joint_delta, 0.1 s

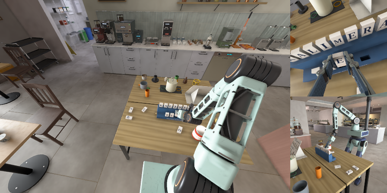R joints 28 50 10 129 -19 -40 0, 542 -88 111, 68 6 -73, -4 -99 -12, 31. Torso joints 379. Base. Camera 1 145 821, 70 9 -71, 13 -99 0

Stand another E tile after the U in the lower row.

R497513498492502495497490 B500500500
